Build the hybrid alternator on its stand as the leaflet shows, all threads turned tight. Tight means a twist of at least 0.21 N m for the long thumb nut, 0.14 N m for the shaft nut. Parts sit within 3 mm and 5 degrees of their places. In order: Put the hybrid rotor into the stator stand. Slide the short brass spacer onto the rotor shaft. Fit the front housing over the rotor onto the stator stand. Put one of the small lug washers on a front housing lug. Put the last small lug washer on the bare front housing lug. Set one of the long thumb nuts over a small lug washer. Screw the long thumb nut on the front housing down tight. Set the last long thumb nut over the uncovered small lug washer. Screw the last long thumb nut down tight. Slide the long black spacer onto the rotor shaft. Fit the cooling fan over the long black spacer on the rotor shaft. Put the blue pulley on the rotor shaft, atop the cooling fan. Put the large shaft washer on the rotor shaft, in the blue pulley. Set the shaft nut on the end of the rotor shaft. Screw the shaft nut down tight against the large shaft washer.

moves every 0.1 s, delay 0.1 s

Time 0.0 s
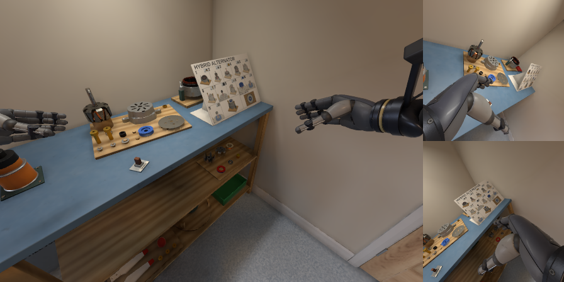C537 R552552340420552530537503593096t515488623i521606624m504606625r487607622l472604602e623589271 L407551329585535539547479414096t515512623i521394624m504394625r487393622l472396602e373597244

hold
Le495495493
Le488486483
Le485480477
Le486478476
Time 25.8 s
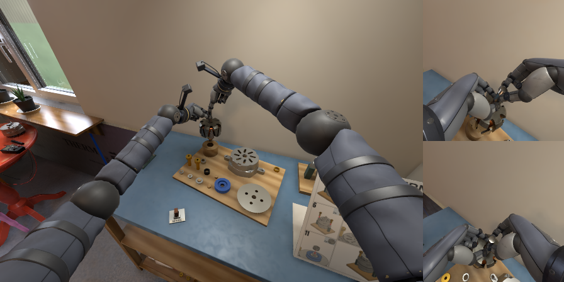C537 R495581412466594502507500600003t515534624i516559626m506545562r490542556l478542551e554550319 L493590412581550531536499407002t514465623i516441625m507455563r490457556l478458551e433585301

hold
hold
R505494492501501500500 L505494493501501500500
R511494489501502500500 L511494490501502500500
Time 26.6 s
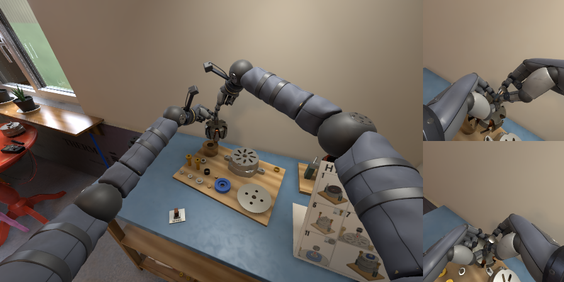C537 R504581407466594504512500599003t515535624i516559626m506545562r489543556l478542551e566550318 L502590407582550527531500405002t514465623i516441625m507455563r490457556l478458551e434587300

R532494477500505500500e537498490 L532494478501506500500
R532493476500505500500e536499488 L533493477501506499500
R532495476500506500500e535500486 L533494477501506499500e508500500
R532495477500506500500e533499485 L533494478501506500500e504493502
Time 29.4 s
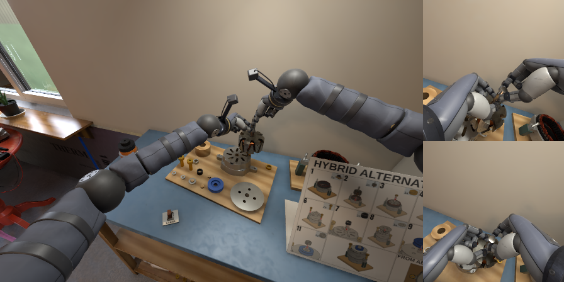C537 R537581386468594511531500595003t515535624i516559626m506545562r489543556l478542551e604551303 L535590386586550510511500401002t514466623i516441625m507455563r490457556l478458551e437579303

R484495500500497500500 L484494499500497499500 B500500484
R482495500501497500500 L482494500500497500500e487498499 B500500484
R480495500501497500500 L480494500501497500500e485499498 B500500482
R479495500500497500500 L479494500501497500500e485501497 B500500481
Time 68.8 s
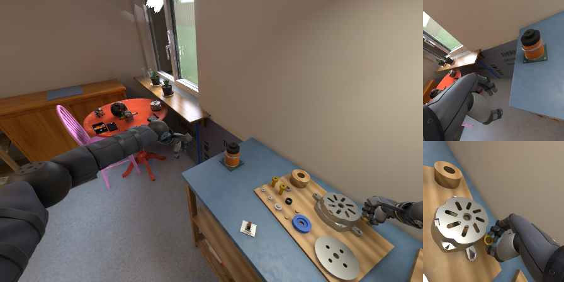C537 R641647331500600500538500593015t515530624i524564626m507555624r490541557l478540552e637559239 L461629392500600501475501403039t515480624i523426626m506426625r490460566l479461559e412570301

R475456518500489500500t501511497i499492497r499501499
R472459520500490500500
R469462521500491500500t502512497r500501499
R467464523500492500500
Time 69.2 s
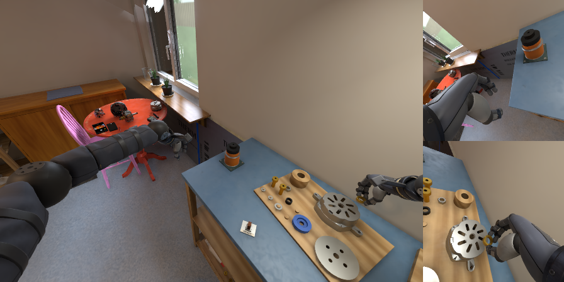C537 R630627338501600500521500598014t514530624i524564625m507555624r490542556l478541551e637558238 L461629392500600501475501403039t515480624i523426626m506426625r490460566l479461559e412570301

R465466524500493500500i498491498r500501500
R464469525499493500500
R463471526500494501500
R462473526500494501500
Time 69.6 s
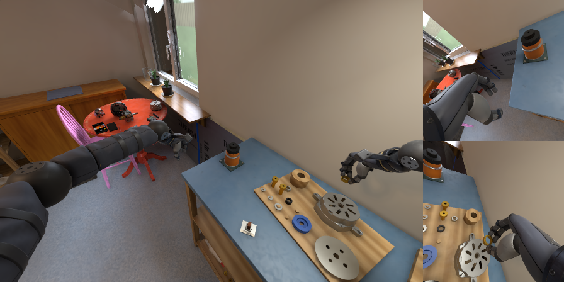C537 R614612349501600500510500600014t514531624i524565626m507555624r490543556l478541551e636558248 L461629392500600501475501403039t515480624i523426626m506426625r490460566l479461559e412570301

R461475526500494500500t503511497i499489497m499496499
R461477527500495500500
R460478528500495500500e486494540
R459479529500495500500e484491540
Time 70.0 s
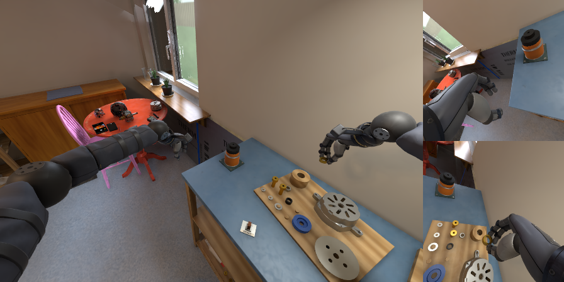C537 R597601360500600499501501600011t514532624i524564626m506551623r490543556l478541551e633557264 L461629392500600501475501403039t515480624i523426626m506426625r490460566l479461559e412570301

R458480528501496500500
R458482528501496500500
R458483529500496500500
R458483529500496500500
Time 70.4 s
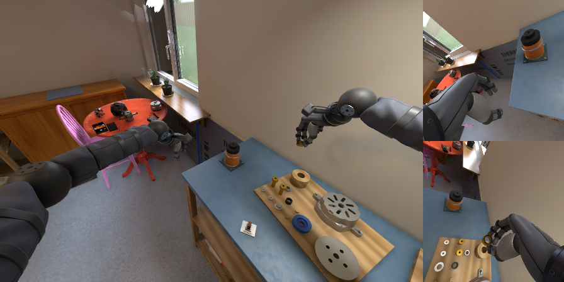C537 R578592373500600500494500600010t514532624i524564626m505549623r490543556l478541551e624553281 L461629392500600501475501403039t515480624i523426626m506426625r490460566l479461559e412570301

R458484529501496500500
R458485529501496500500e467489535
R458485529500496500500e464488533
R458485528500496500500e462490530
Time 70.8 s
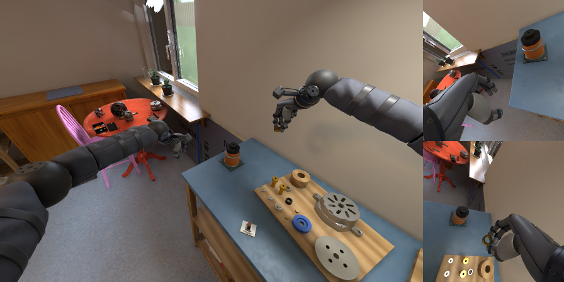C537 R559585386500600500488500599010t514532624i524564626m505549623r490543556l478541551e611550298 L461629392500600501475501403039t515480624i523426626m506426625r490460566l479461559e412570301

R458485528501496500500
R460485527501496500500
R467486523501497500500
R477489516501498500500
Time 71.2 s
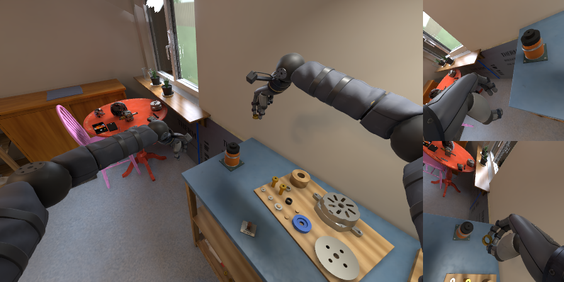C537 R541579398500600499481501598010t514532624i524564626m505549623r490543556l478541551e592545310 L461629392500600501475501403039t515480624i523426626m506426625r490460566l479461559e412570301

R487492508501498500500
hold
R501499500
Rt504510497i498489496
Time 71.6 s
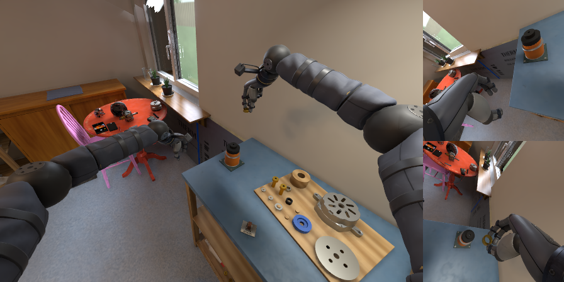C537 R534575402501600500479500598010t514532624i524564626m505549623r490543556l478541551e584544314 L461629392500600501475501403039t515480624i523426626m506426625r490460566l479461559e413570301

hold
B500500498
B500500492
B500500483
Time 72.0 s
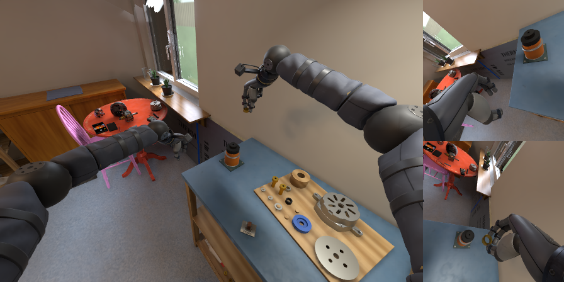C537 R534575403501600500479500598010t515532624i524564625m505549623r490543556l478541551e584544314 L461629392500600501475501403039t515480624i523426626m506426625r490460566l479461559e413570301

B500500473
R503500499 L503500500 B500500465
B500500457
R502500500 B500500450
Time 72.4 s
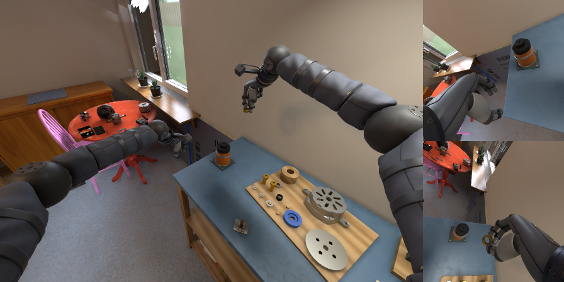C537 R534575402501600500479500598010t515532624i524564625m505549623r490543556l478541551e584544314 L462629392500600501475501403039t515480624i523426626m506426625r490460566l479461559e413570301

L501499499 B500500444
R501499499 B500500438
R501499499500501500500 L501499500 B500500433
B500500428
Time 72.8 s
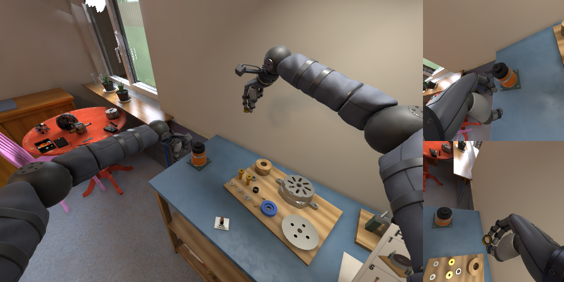C537 R534575402501600500479500598010t515532624i524564625m505549623r490543556l478541551e584544314 L462629392500600501475501403039t515480624i523426626m506426625r490460566l479461559e413570301

R501500499 B500500425
L501500499 B500500422
R501499499 B500500421
B500500420
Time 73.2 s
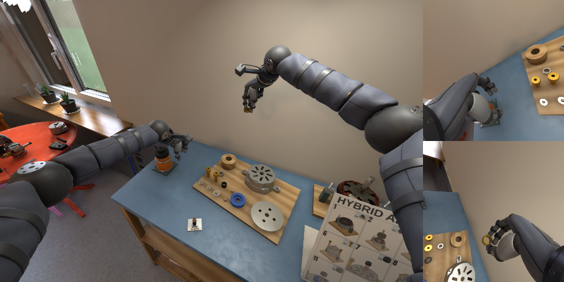C537 R534576402501600500480500598010t515532624i524564625m505549623r490543556l478541551e584544314 L462629392500600501475501403039t515480624i523426626m506426625r490460566l479461559e413570301

B500500420
B500500422
B500500424
B500500428
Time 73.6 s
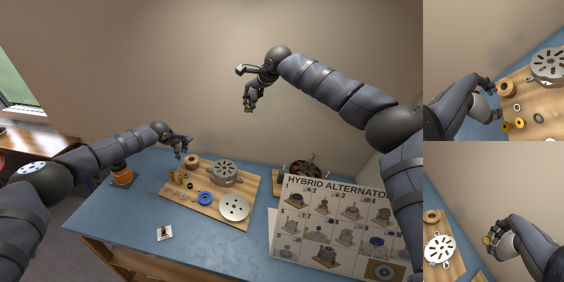C537 R535575402501600500480500598010t515532624i524564625m505549623r490543556l478541551e584544314 L462629392500600501475501403039t515480624i523426626m506426625r490460566l479461559e413570301

B500500432
B500500437
B500500443
R498500500 B500500450
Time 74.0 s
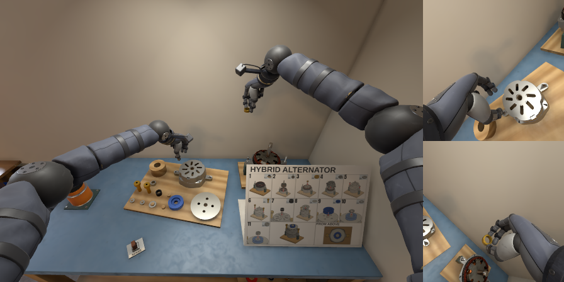C537 R535575402500600500480500598010t515532624i524564625m505549623r490543556l478541551e584544314 L462629392500600501475501403039t515480624i523426626m506426625r490460566l479461559e413570301

L498499500 B500500457
B500500465
R498499499 L498500499 B500500473
L498500499 B500500482
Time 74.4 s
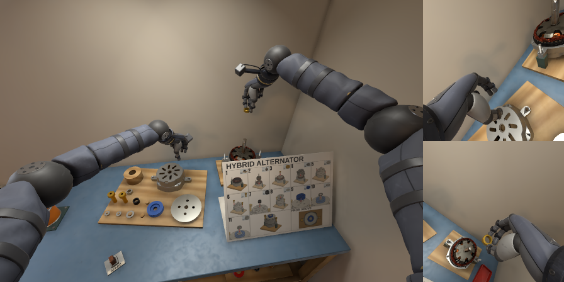C537 R534576403500600500480500598010t515532624i524564625m505549623r490543556l478541551e584544314 L462629392500600501475501403039t515480624i523426626m506426625r490460566l479461559e413570301

B500500490
R498500500 L498500500
hold
hold
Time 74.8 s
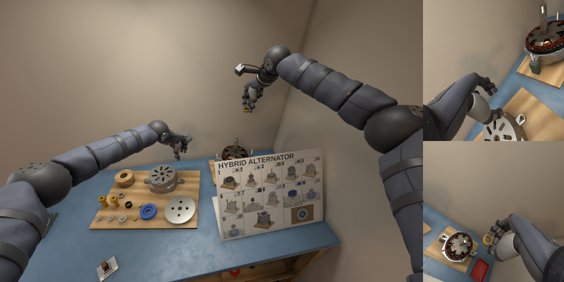C537 R534575402500600500480500598010t515532624i524564625m505549623r490543556l478541551e584544314 L461629392500600501475501403039t515480624i523426626m506426625r490460566l479461559e412570301

hold
hold
R501510500
R500523500500501500500
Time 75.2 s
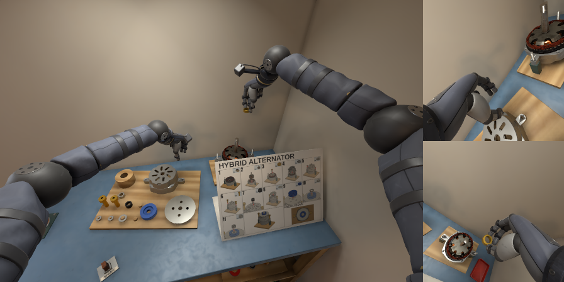C537 R534576403501600500480500598010t515532624i524564625m505549623r490543556l478541551e584544314 L461629392500600501475501403039t515480624i523426626m506426625r490460566l479461559e412570301

R498535502t504511498i498489497
R496542504500501500500
R495545506500502500500
R494544505e494517504
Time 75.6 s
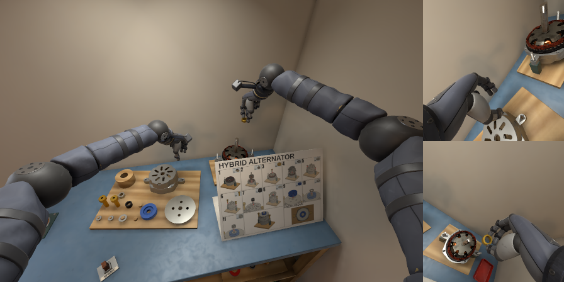C537 R533590403501600500481500598010t516532624i524564626m505549623r490543556l478541551e584551315 L461629392500600501475501403039t515480624i523426626m506426625r490460566l479461559e412570301

R496535504500501500500
R499523502
R500512501
hold
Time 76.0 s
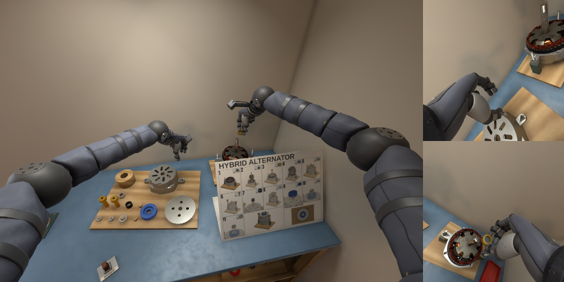C537 R532605405501600500483500598010t516532625i524564626m505549623r490543556l478541551e583558316 L461629392500600501475501403039t515480624i523426626m506426625r490460566l479461559e413570301

hold
hold
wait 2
R501499500
hold
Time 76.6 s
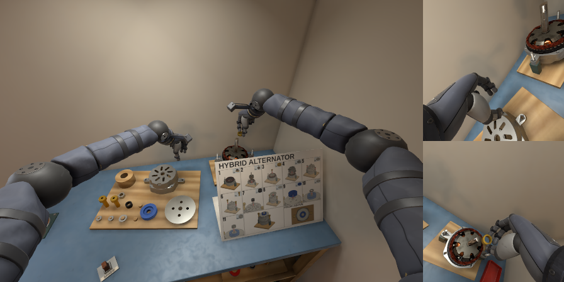C537 R532606406501600500483500598010t516532625i524564626m505549623r490543556l478541551e582558316 L461629392500600501475501403039t515480624i523426626m506426625r490460566l479461559e413570301

hold
hold
R496504499500500501500
R492509500499500503500
R491510500
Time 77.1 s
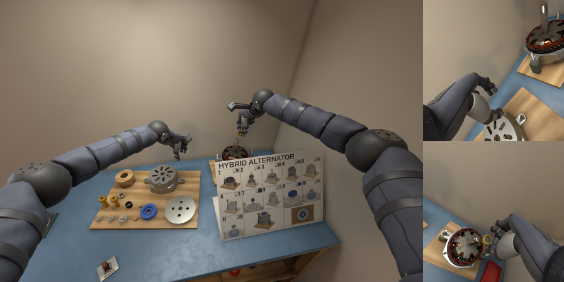C537 R531607406500600500483500599010t516532625i524564626m505549623r490543556l478541551e582559316 L461629392500600501475501403039t515480624i523426626m506426625r490460566l479461559e413570301

R494509500500500502500
R497508499500500501500
R500507499
R500506500
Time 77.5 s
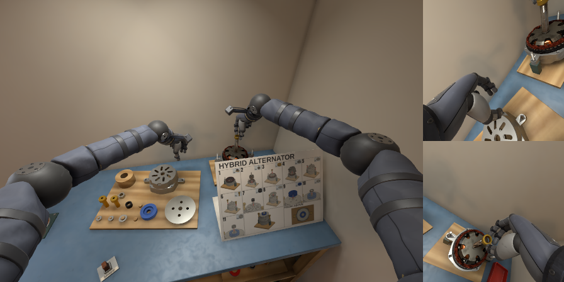C537 R529611405497600499483501599010t516532625i524564626m505549623r490543556l478541551e581561316 L461629392500600501475501403039t515480624i523426626m506426625r490460566l479461559e413570301

R500506500
hold
hold
hold
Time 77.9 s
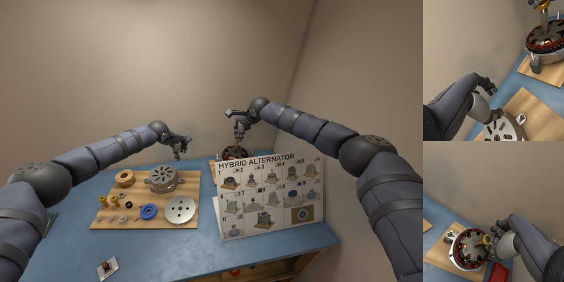C537 R528614405497600499483501598010t516532625i524564626m505549623r490543556l478541551e581562316 L461629392500600501475501403039t515480624i523426626m506426625r490460566l479461559e413570301

R500507500
R500514500
R500518500
R500519499t502511496
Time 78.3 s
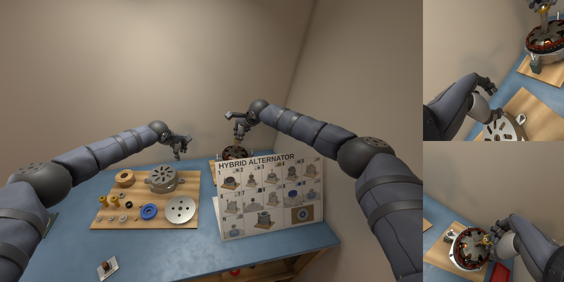C537 R528617406497600499483500598010t516532625i524564626m505549623r490543556l478541551e580564316 L461629392500600501475501403039t515480624i523426626m506426625r490460566l479461559e413570301

R499519499
R500518500e498505500
R500518500
R500516500
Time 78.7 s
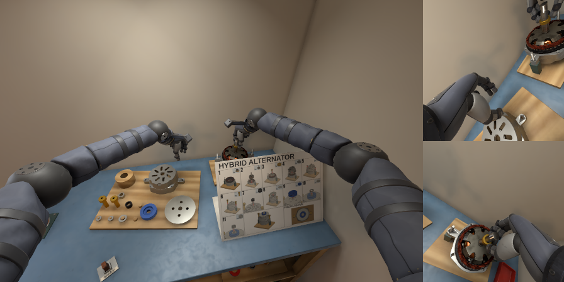C537 R528625405497600499483501598010t515532624i524564626m505549623r490543556l478541551e580567316 L461629392500600501475501403039t515480624i523426626m506426625r490460566l479461559e412570301

R500513499
R500508499
hold
hold
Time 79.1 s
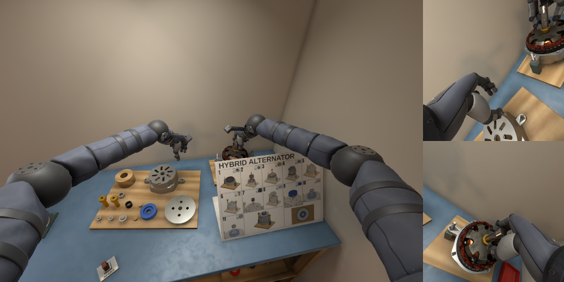C537 R528631405497600499483501599010t515532624i524564626m505549623r490543556l478541551e579570316 L461629392500600501475501403039t515480624i523426626m506426625r490460566l479461559e412570301

hold
Lt500501500i500499500
Lt500508501i499491501m499509495
Lt500519501i496479501m499525477
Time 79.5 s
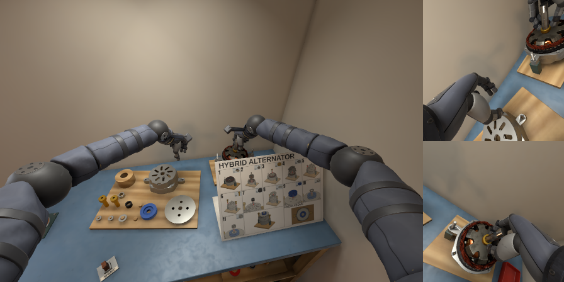C537 R528631405497600499483501599010t515532624i524564626m505549623r490543556l478541551e579570316 L461629392500600501475501403039t515480624i523426626m506426625r490460566l479461559e412570301

Lt501526500i494474499m500527462
Lt500525498i494478497m500519458
hold
R500500500 Lt500507498i497495498m501503490
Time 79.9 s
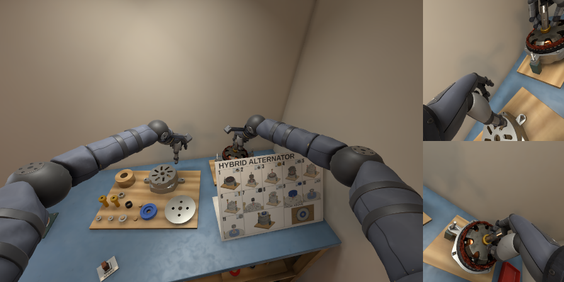C537 R528631405497600499483501599010t515532624i524564626m505549623r490543556l478541551e579570316 L461629392500600501475501403063t515505625i518399626m505455589r490460566l479461559e412570301

Lm501500495
hold
Rt502505499i499494498 Lt500487501i500507501
Rt501500500i500499500 Lt500483502i500512501
